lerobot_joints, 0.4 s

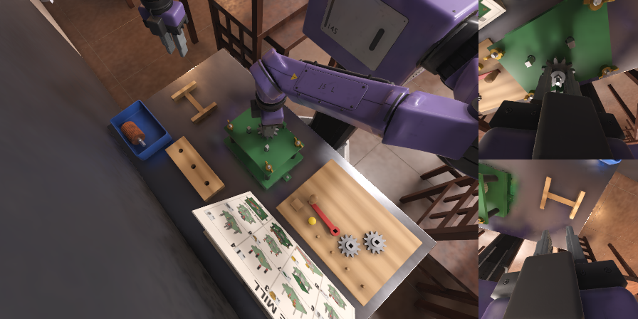R joints 120 58 74 101 -33 -118 48, 495 -278 261, 0 1 -100, 54 -84 -1, 28. L joints 118 22 66 109 -43 -85 71, 412 23 159, 0 0 -100, -52 -85 0, 25. Torso joints 778. Base. Camera 633 249 736, -16 -32 -93, -80 59 -6
{"right_j1.pos": 119.7, "right_j2.pos": 58.3, "right_j3.pos": 74.0, "right_j4.pos": 100.9, "right_j5.pos": -33.0, "right_j6.pos": -118.3, "right_j7.pos": 48.4, "right_grip.pos": 30, "left_j1.pos": 118.5, "left_j2.pos": 22.0, "left_j3.pos": 66.3, "left_j4.pos": 109.5, "left_j5.pos": -43.3, "left_j6.pos": -84.6, "left_j7.pos": 71.4, "left_grip.pos": 27, "t1.pos": 778.1, "forward.pos": 0.0, "left.pos": 0.0, "turn_left.pos": 0.0}

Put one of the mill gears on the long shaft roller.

{"right_j1.pos": 119.6, "right_j2.pos": 58.3, "right_j3.pos": 74.0, "right_j4.pos": 100.9, "right_j5.pos": -33.0, "right_j6.pos": -118.3, "right_j7.pos": 48.4, "right_grip.pos": 30, "left_j1.pos": 117.6, "left_j2.pos": 21.7, "left_j3.pos": 65.5, "left_j4.pos": 109.7, "left_j5.pos": -45.1, "left_j6.pos": -83.1, "left_j7.pos": 71.4, "left_grip.pos": 0, "t1.pos": 778.1, "forward.pos": 0.0, "left.pos": -0.1, "turn_left.pos": 0.0}
